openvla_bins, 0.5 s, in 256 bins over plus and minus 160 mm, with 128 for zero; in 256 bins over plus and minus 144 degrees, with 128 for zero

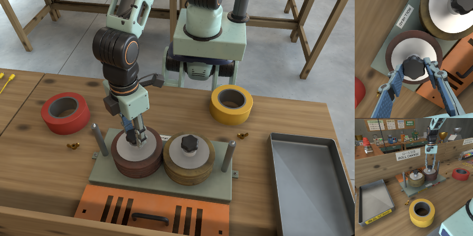R -119 43 697, -1 63 78, 67 58 -46, 47. Base. Camera 729, 1 -63 -77

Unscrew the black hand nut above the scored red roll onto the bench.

128 128 128 128 91 84 68 128 128 128
